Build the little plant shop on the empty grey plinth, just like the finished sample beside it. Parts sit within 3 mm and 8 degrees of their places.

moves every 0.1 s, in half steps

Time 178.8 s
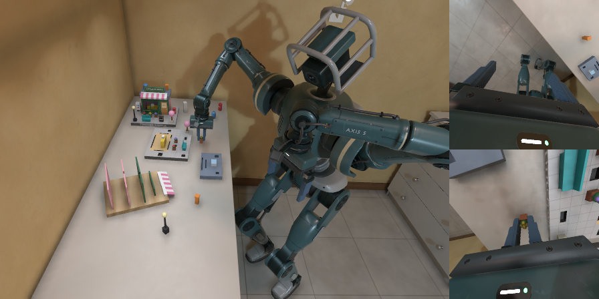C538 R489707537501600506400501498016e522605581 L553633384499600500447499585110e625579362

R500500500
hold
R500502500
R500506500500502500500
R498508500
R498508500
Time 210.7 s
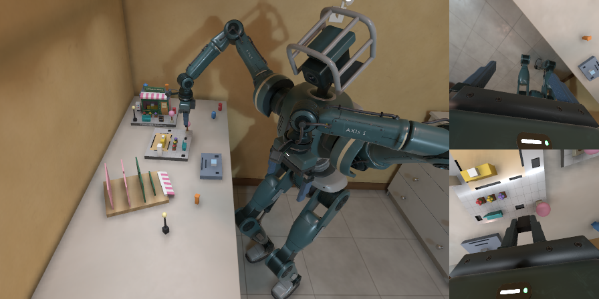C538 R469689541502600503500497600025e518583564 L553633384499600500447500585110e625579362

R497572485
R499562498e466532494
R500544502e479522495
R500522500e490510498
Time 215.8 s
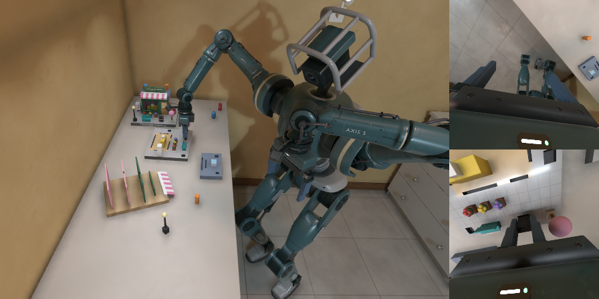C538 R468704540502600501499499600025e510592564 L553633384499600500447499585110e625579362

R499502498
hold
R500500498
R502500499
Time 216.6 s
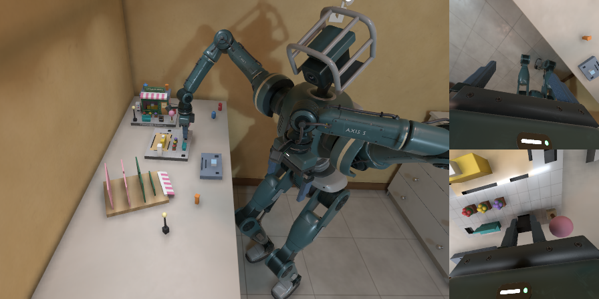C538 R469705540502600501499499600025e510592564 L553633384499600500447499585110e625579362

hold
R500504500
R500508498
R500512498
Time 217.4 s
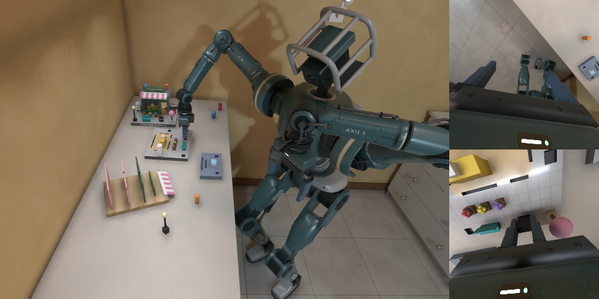C538 R468705540502600502499498600025e510592563 L553633384499600500447499585110e625579362

hold
hold
hold
R500502498498500500500
R502504499
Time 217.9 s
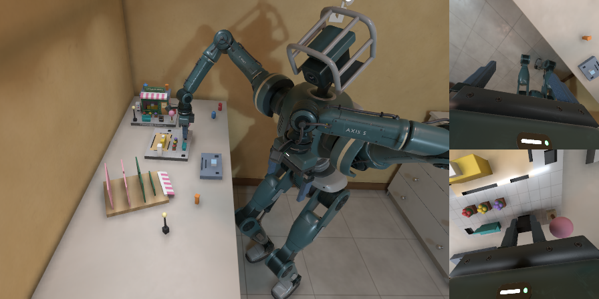C538 R468705540501600501499499600025e510593564 L553633384499600500447499585110e625579362

R502506500
R502510500
R502514500
R502518500
R498502500500500500500
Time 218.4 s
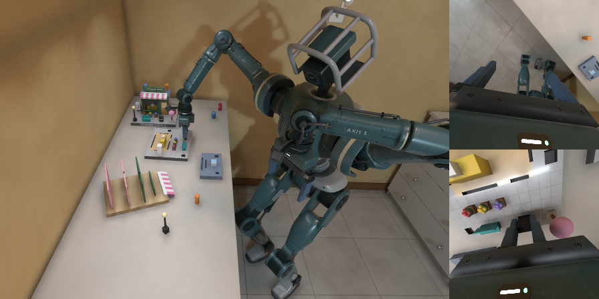C538 R468705540501600501499499600025e510593564 L554633384499600500447499585110e625579362

R500502500
hold
hold
hold
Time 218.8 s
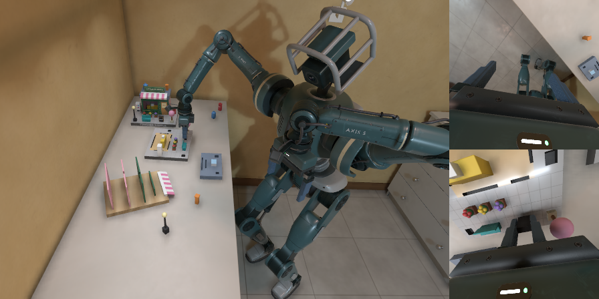C538 R468705540501600501499499600025e510593564 L553633384499600500447499585110e625579362

hold
R504486501499500498500
R508470502
R522464501
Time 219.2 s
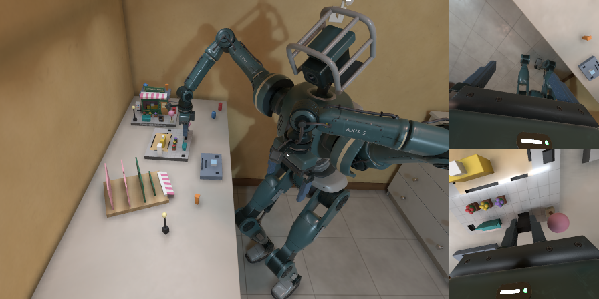C538 R469701540502600501499499600025e512591565 L553633384499600500447499585110e625579362

R542468504
R564480507
R576496508e531458489
R570518506e510472484
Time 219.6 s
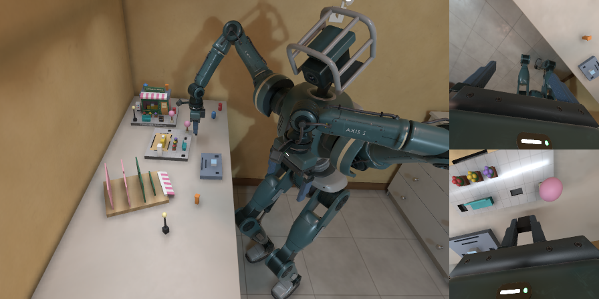C538 R483698541501600501499499600025e519583564 L553633384499600500447499585110e625579362

R552534504
R528540503
R508534502
R500520500
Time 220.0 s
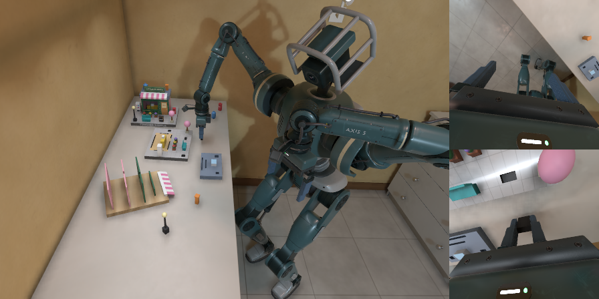C538 R488706542502600501499499600025e516583562 L553633384499600500447500585110e625578362

hold
hold
hold
R498502500
R498504500501500502500
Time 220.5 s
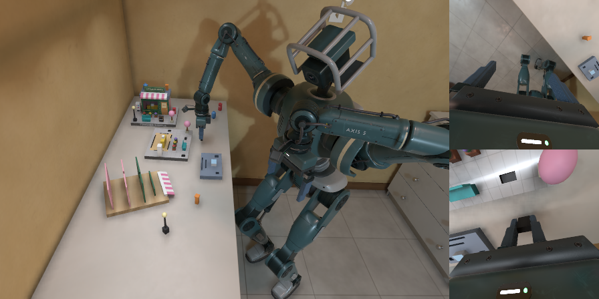C538 R488706542502600501499499600025e515584562 L553633384499600500447499585110e625578362

R500508500501500504500
R500508500501500506500
R500506500
R500506500
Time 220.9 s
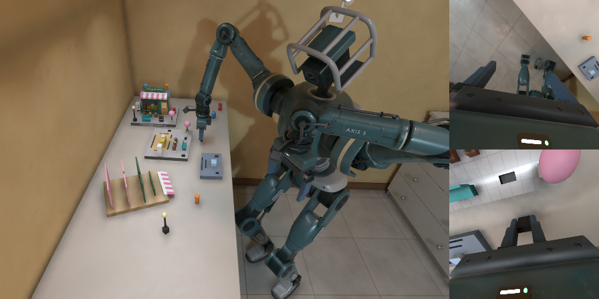C538 R488708542498600501499499600025e513583559 L553633384499600500447499585110e625578362

hold
R500504500
R500504500
R500506500
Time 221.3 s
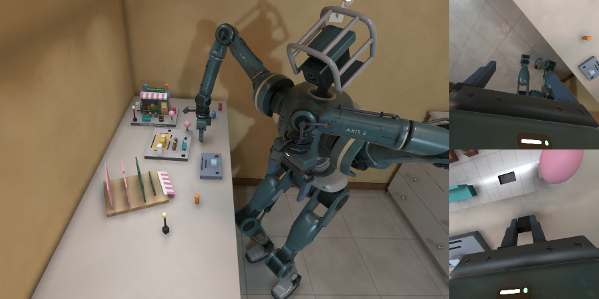C538 R488709542498600501499499600025e512584558 L553633384499600500447499585110e625578362

R500506500
R500504500
R500504500
R500506500
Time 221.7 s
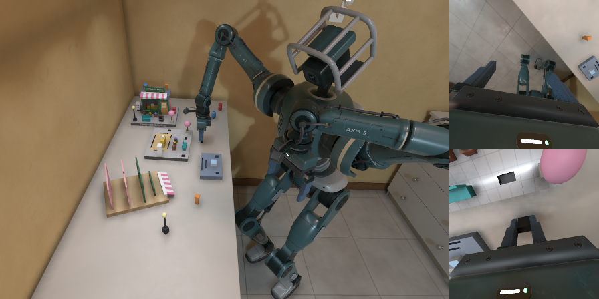C538 R488709542498600501499499600025e511584558 L553633384499600500447499585110e625578362

R500500500
hold
hold
hold
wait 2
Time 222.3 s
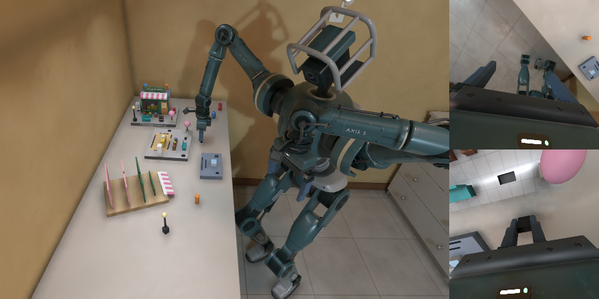C538 R488709542498600501499499600025e511585558 L553633384499600500447499585110e625579362

R500500500500500500514
hold
hold
hold
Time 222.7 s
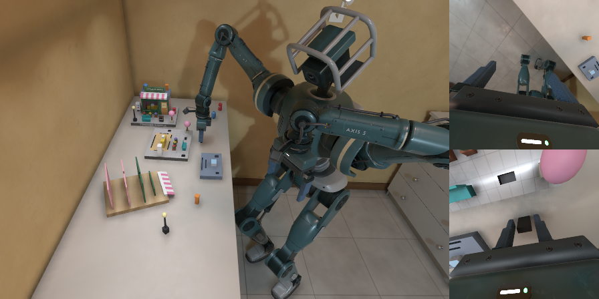C538 R488709542498600501499499600039e511585558 L553633384499600500447499585110e625579362

hold
hold
hold
R500476502
R500454500500500500507
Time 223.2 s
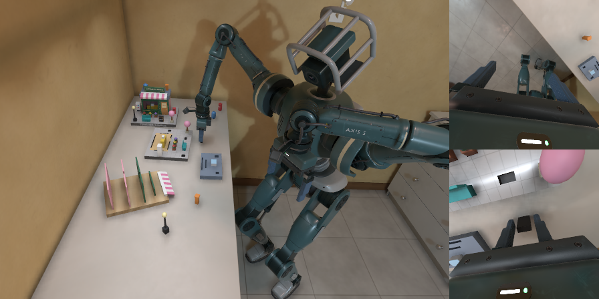C538 R488709542499600501499499600039e513583559 L553633384499600500447499585110e625579362

R500440498500500498500
R500446500501500496500
R500478500499500496500
R500512500
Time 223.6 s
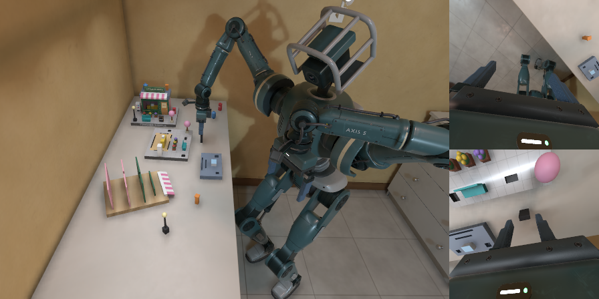C538 R488697542500600501499499600046e522579563 L553633384499600500447499585110e625578362

R500518500500500498500
hold
hold
hold
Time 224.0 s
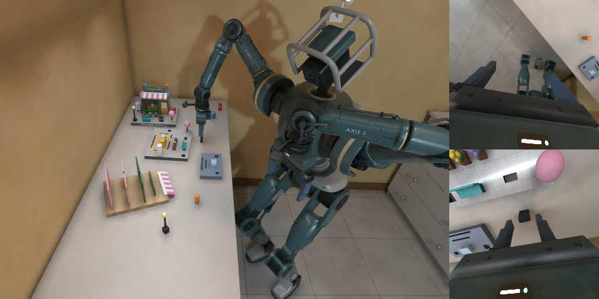C538 R488700542501600501499499600046e520581563 L553633384499600500447499585110e625578362

R500520500e483508492
R502536500e470518489
R502538500e469520491
R500528500e479516495
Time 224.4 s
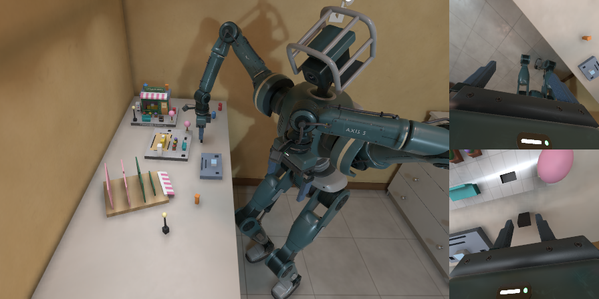C538 R488706542501600501499499600046e515583561 L553633384499600500447499585110e625578362

R500520500e485512494
R500512500e491508496
R500506500e494504499
Re498500500
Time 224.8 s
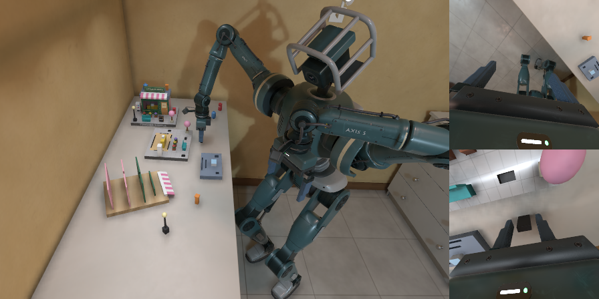C538 R489709542501600501499499600046e513585561 L553633384499600500447499585110e625578362

hold
R500500500500498500471
hold
hold
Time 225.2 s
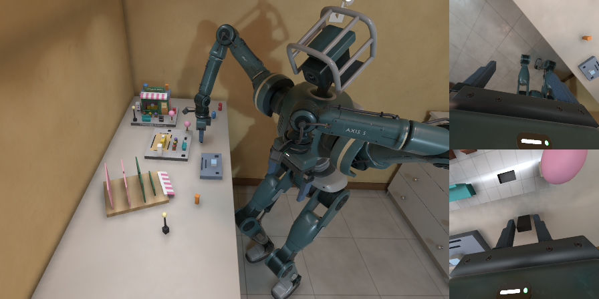C538 R489709542501600501498499600034e513585561 L553633384499600500447499585110e625578362

hold
hold
hold
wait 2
R496480499
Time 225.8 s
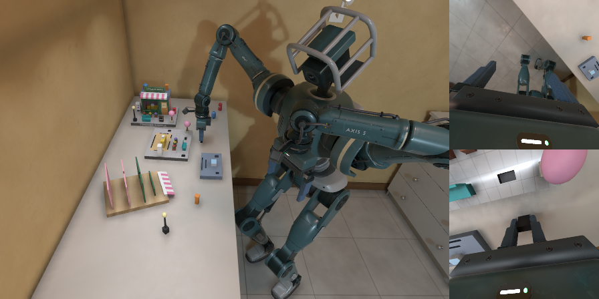C538 R489709542501600501498499600025e513585561 L553633384499600500447499585110e625578362

R490460500
R472450497
R454454495
R434468493e498512510
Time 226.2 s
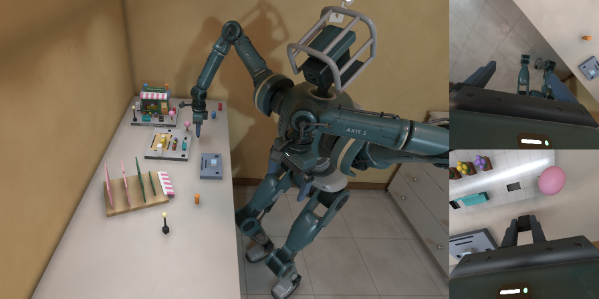C538 R484701542501600501498499600025e519583564 L553633384499600500447499585110e625578362

R426484493e481524504
R438502494500502500500e473530502
R454514495e473530500
R472524497e476526498
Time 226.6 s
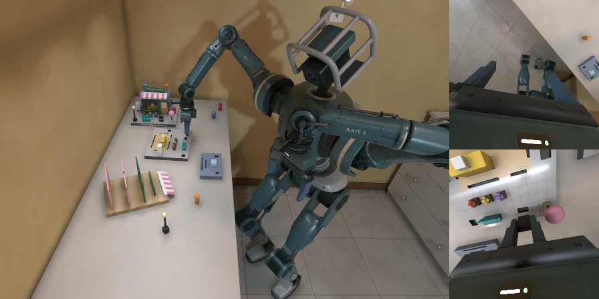C538 R470699540501600501499499600025e514589565 L553633384499600500447499585110e625578362

R488528499e482520498
R498518500
R500506500
hold
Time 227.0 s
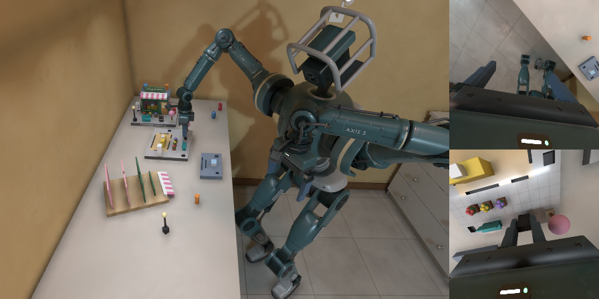C538 R468703540501600501499499600025e511592564 L553633384499600500447499585110e625578362

hold
hold
R500504500
R502508500
R500508500
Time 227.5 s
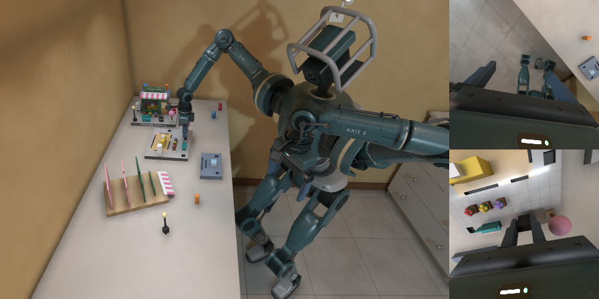C538 R468704540501600501499499600025e511592564 L553633384499600500447499585110e625578362

R500506500
R500504500
R500504500
R500506500
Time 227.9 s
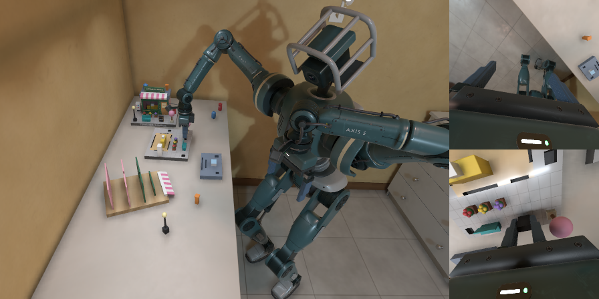C538 R468705540501600501499499600025e510593564 L553633384499600500447499585110e625578362

R500508500
R500508500
R500510500
R500510500
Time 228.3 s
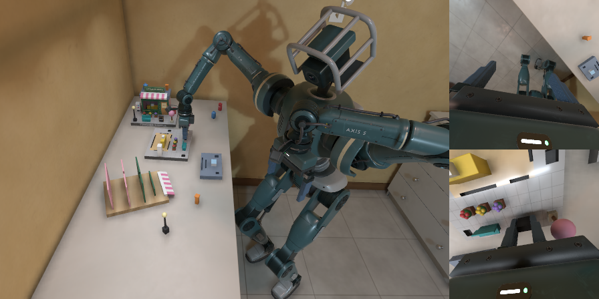C538 R468707540501600501499499600025e509594564 L553633384499600500447499585110e625578362

R500510500
hold
hold
hold
R500502500500500500514
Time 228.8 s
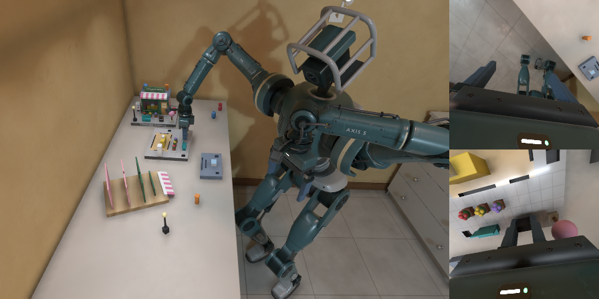C538 R468707540501600501499499600025e509595564 L553633384499600500447499585110e625578362

R500500500
hold
hold
hold
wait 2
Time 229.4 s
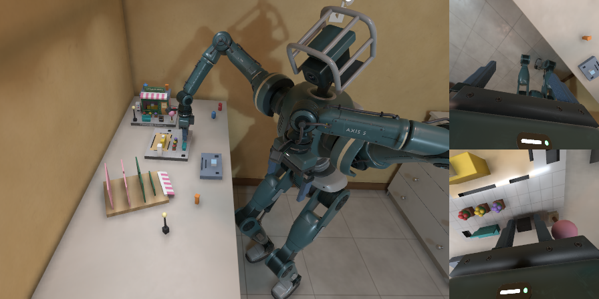C538 R468707540501600501499499600039e509595564 L553633384499600500447499585110e625578362

R500474500
R500444500
R501422502e540456505
R506416510500500498497e546454505
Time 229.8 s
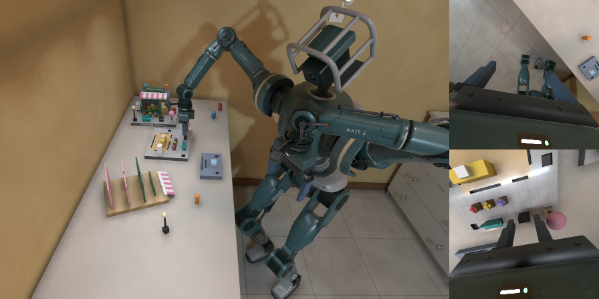C538 R468697540501600501499499600039e514589565 L553633384499600500447499585110e625578362

R514424528499504498500e554456513
R523438549500510500500e561462519
R534458572500514500500e565470521
R541474586500516500500
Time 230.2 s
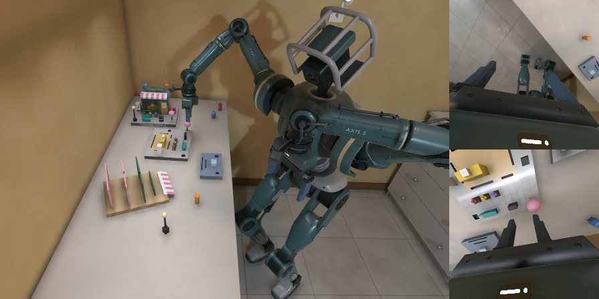C538 R473684550501600501506499600036e527580569 L553633384499600500447499585110e625579362

R545486595500518500500
R547494595502518499500
R547502597502518499500
R545506597502518500500e542498514
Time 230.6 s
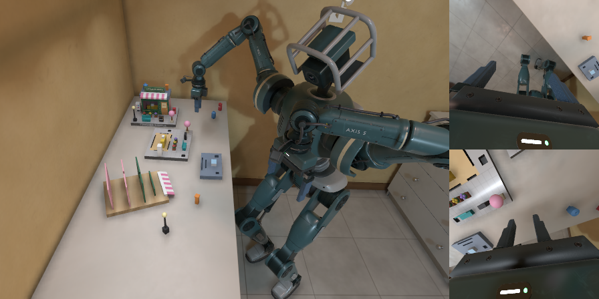C538 R483682570501600501519499598036e540578574 L553633384499600500447499585110e625579362

R545510597500518500500e536500515
R545512597502518499500
R547516597502518499500
R545516595502518500500
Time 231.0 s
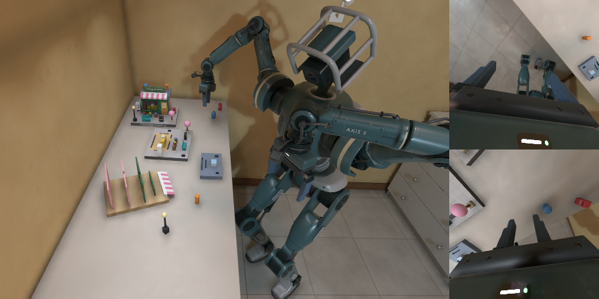C538 R493684591501600501532499595036e548580578 L553633384499600500447499585110e625578362

R545518595500518500500
R545522595500518500500
R546526593502518500500
R542530590502518499500
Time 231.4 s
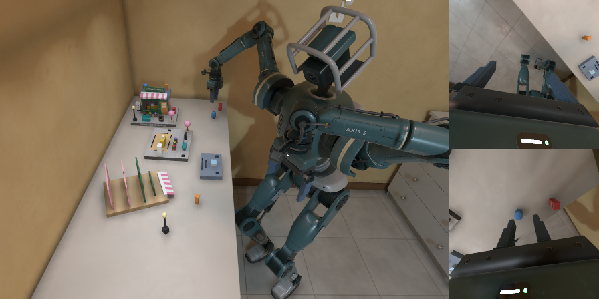C538 R504688611501600501545499589036e553586583 L553633384499600500447499585110e625578362

R538536583502516499500e499538522
R531542569502512500500e495538519
R522540546502508500500
R511532523
